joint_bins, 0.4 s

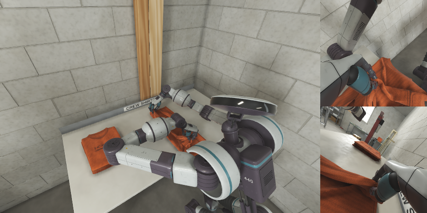R joints 91 16 -42 58 91 -81 -66, 889 -7 67, 1 24 -97, -1 97 24, 0, tips 24 52 151, 30 72 154, 6 68 153. L joints 107 41 -88 135 -95 53 169, 419 -64 95, -1 -5 -100, 21 98 -5, 0, tips 22 -52 151, 30 -71 154, 6 -67 152. Torso joints 388. Base. Camera -85 572 1004, 66 -44 -61, -54 -84 2

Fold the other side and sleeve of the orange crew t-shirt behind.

129 127 123 129 121 131 133 0 128 128 128 128 128 128 128 128 128 125 126 126 126 123 127 128 0 128 128 128 128 128 128 128 128 128 128 128 128 128
